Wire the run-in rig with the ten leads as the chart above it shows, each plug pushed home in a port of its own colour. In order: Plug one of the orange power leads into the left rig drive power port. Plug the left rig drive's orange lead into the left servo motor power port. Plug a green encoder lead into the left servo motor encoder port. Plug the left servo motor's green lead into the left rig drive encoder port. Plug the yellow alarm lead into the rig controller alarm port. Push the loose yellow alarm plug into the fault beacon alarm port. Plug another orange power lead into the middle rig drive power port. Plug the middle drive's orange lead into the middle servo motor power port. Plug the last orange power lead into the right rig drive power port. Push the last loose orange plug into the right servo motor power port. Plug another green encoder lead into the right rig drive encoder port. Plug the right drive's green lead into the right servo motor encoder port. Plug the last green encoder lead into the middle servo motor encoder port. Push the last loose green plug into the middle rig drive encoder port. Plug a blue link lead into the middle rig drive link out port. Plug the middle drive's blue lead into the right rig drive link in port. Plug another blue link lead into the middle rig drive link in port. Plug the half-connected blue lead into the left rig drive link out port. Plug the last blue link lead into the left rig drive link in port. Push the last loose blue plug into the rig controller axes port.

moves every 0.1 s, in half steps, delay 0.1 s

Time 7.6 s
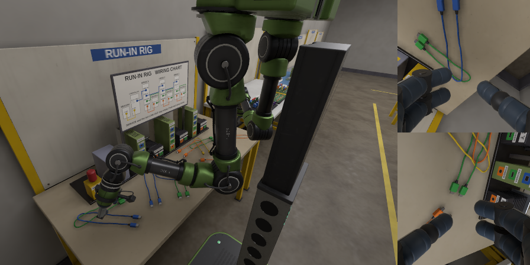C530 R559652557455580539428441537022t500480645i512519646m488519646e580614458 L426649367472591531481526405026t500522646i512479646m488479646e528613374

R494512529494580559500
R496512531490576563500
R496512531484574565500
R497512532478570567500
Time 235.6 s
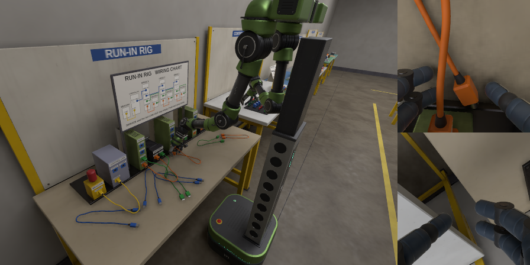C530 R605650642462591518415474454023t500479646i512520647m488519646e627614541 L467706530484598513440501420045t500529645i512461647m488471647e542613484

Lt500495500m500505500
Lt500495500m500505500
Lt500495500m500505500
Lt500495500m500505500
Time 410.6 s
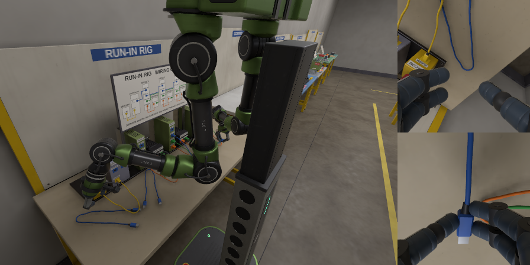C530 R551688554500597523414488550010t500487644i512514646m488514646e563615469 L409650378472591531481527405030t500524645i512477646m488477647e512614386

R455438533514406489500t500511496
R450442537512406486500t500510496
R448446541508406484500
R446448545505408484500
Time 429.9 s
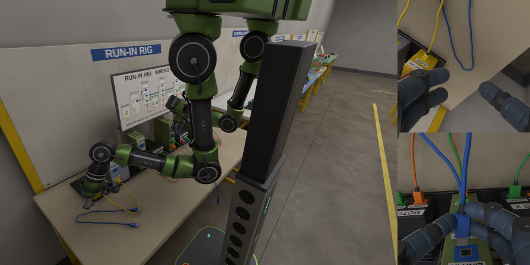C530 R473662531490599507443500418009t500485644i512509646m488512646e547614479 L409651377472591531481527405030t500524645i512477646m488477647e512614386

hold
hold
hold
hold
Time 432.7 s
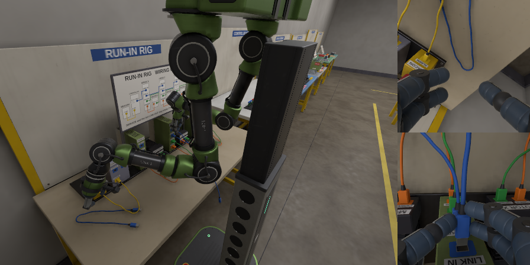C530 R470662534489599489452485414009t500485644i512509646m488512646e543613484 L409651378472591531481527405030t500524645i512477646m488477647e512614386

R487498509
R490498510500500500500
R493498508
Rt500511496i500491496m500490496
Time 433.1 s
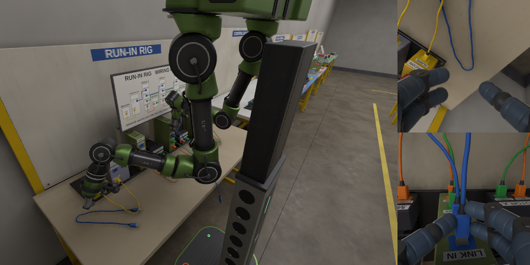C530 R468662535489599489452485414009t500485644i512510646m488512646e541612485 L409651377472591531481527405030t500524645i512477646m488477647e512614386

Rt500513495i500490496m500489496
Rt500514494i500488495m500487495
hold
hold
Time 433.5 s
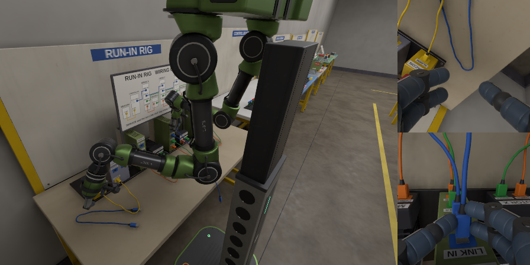C530 R468662535490599488452485414008t500486644i512510646m488512646e540612485 L409651377472591531481527405030t500524645i512477646m488477647e512614386

hold
hold
hold
hold
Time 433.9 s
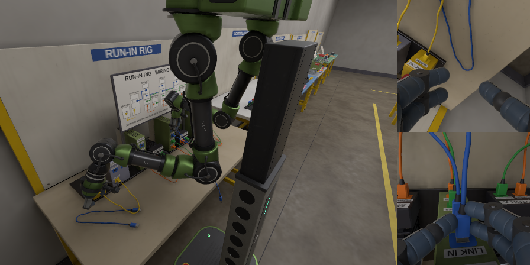C530 R468662535489599489452485414008t500486644i512510646m488512646e540612485 L409651377472591531481527405030t500524645i512477646m488477647e512614386

hold
hold
hold
hold
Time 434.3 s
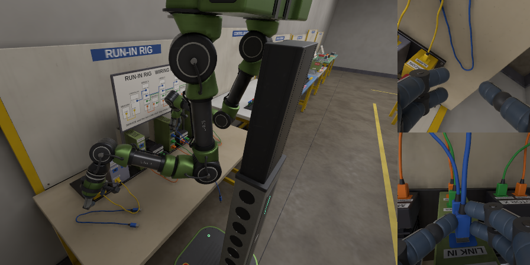C530 R468662535490599488452485414008t500486644i512510646m488512646e540612485 L409651377472591531481527405030t500524645i512477646m488477647e512614386

hold
hold
R492498506
R487498509
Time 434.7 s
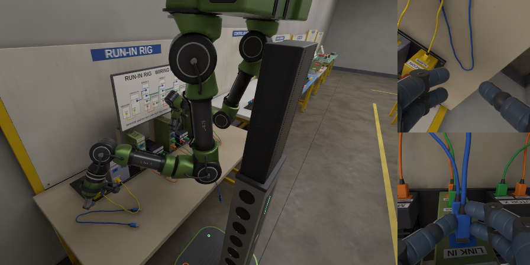C530 R468662535490599488452485414008t500486644i512510646m488512646e540612485 L409651377472591531481527405030t500524645i512477646m488477647e512614386

R481498514
R480498517
R482498516
hold
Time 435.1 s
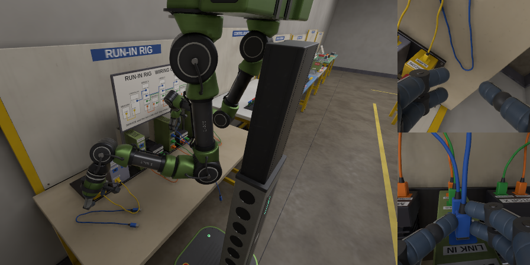C530 R466662536490599488452485414008t500486644i512510646m488513646e538611486 L410650377472591531481527406030t500524645i512477646m488477647e512614386

R495498504
R503498500
R506498498
R509498496
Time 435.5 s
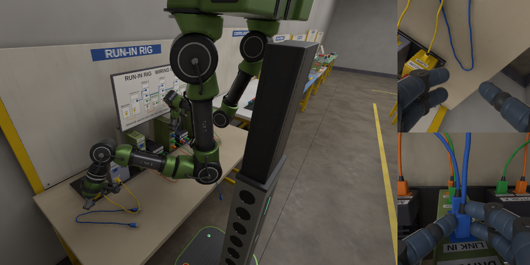C530 R466662536490599488452485414008t500486644i512510646m488513646e539612486 L409650377472591531481527405030t500524645i512477646m488477647e512614386

R508498494
hold
Rt500509497i500492497m500491497
Rm500490496
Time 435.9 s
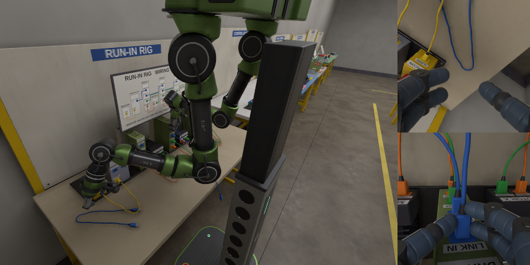C530 R466662536489599489452485414008t500486644i512510646m488512646e540612485 L409651378472591531481527405030t500524645i512477646m488477647e512614386

Rt500512496i500490496m500489496
Rt500514494i500489495m500487495
Ri500488495
Rt500515494
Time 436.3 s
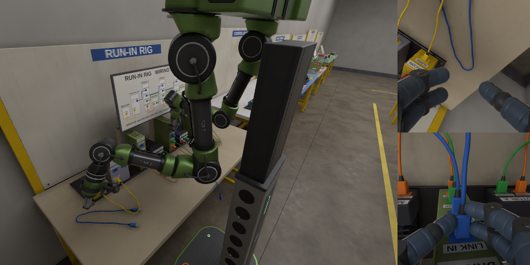C530 R466662536489599489452485414008t500486644i512509646m488512647e540612485 L409651378472591531481527405030t500524645i512477646m488477647e512614386

Rm500487494
hold
Rt500514494
R504498499t500509496i500494497m500492496
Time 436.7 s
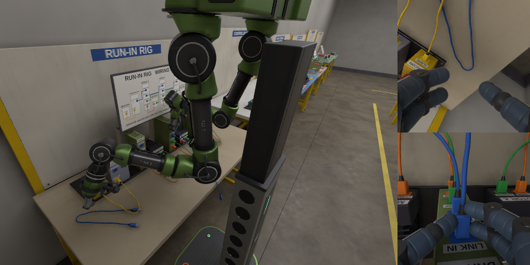C530 R467662536489599489452485414008t500486644i512509646m488512647e540612485 L409651378472591531481527405030t500524645i512477646m488477647e512614386

R503498500t500500499i500504500m500501499
Rt500494501i500510500m500507500
Rt500493501i500511500m500508500
Rt500493502
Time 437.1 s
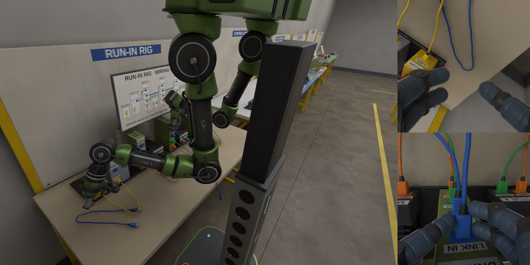C530 R467662536489599489452485414019t500481645i512517646m488518646e539612486 L409651377472591531481527405030t500524645i512477646m488477647e512614386

Rt500497501i500504501m500503500
hold
hold
R508486494
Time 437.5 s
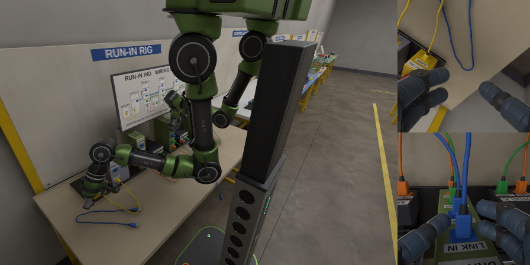C530 R467662536489599489452485414026t500478646i512521647m488521646e539612486 L409651378472591531481527405030t500524645i512477646m488477647e512614386

R518472487
R534462475
R550462463500498500500
R576478444502494499500
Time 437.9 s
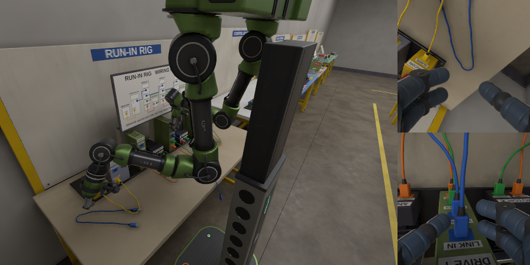C530 R470657533489599489452485414026t500478646i512521647m488521646e543613483 L409651378472591531481527405030t500524645i512477646m488477647e512614386

R594494428503490498500
R612512415505486496500
R618522411506482495500t500505500i500495500m500496500
R621530408506480495500i500494500m500490500
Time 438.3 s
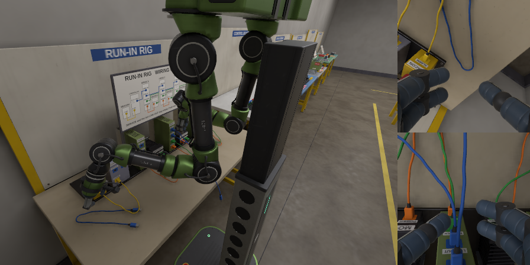C530 R486657522491599491457488411024t500479646i512520647m488520646e560615474 L409651377472591531481527405030t500524645i512477646m488477647e512614386

R620538409506478495500t500506500i500494500m500495500
R618546411506478495500t500506500i500494500m500495500
R615556413506478495500t500502499i500498499m500499499
R610564414506478495500t500507497i500494498m500494498
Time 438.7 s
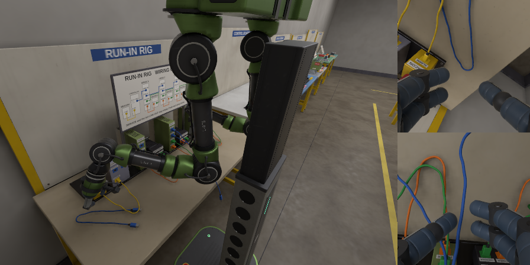C530 R504664508495600494468493406010t500486646i512513647m488513646e582613466 L409651377472591531481527405030t500524645i512477646m488477647e512614386

R609572415506478495500t500503499i500497499m500498500
R607576416506478495500t500508497i500493498m500495498
R606580417506478495500t500511495i500490496m500492497
R604582419505478496500t500497502i500502501m500502501
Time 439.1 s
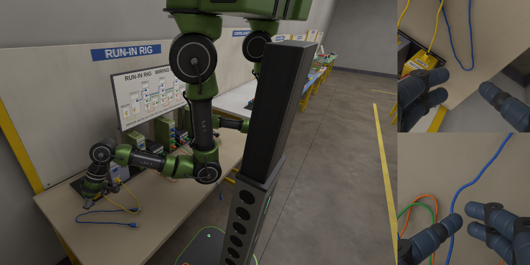C530 R520676494498600498479497402000t500494642i512506644m488508644e602606468 L409650377472591531481527405030t500524645i512477646m488477647e512614386

R602582423505478496500t500499501i500500501m500500501
R592586432t500493504i500505503m500504503
R575588447i500503501m500502501
R551582465
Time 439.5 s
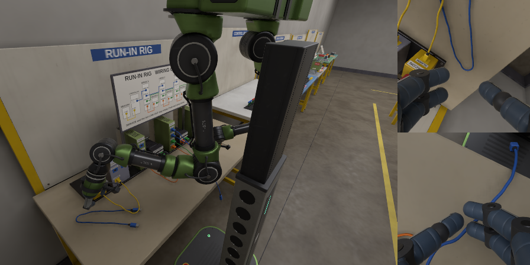C530 R535689483499600500488500401003t500489645i512509646m488510646e610601486 L410650377472591531481527405030t500524645i512477646m488477647e512614386

R529568479
R512544489499500498500
R504524495
hold
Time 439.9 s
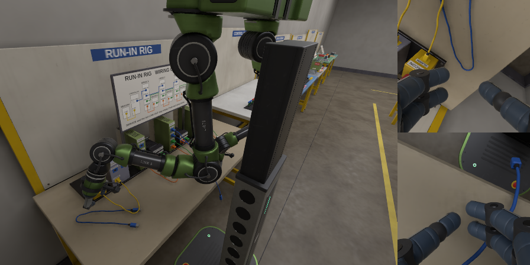C530 R538698481500600500488500401006t500488646i512511646m488511646e607602491 L409650378472591531481527405030t500524645i512477646m488477647e512614386

hold
hold
hold
R500514500
R500532500
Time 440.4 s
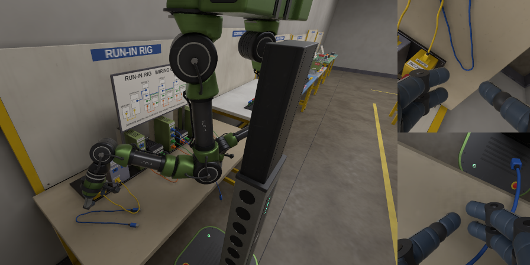C530 R538698481500600500488500401006t500488646i512511646m488511646e607602490 L409650378472591531481527405030t500524645i512477646m488477647e512614386

R499546498
R495550494
R477538479
R457522462
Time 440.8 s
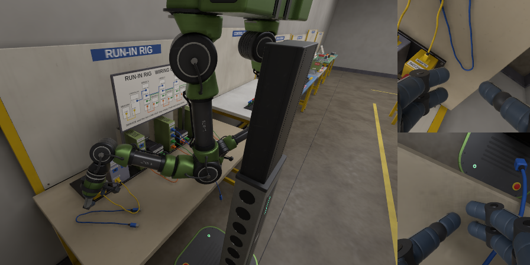C530 R538705480500600500488500401006t500488646i512511646m488511646e603604489 L409650377472591531481527405030t500524645i512477646m488477647e512614386

R439510448
R429502441
R422500438
R420500435
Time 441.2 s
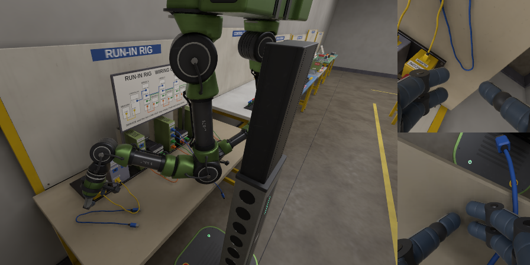C530 R529707473500600500488500401006t500488646i512511646m488511646e592609489 L409650378472591531481527405030t500524645i512477646m488477647e512614386

R418500436
R418500439
R415500441
R414500444
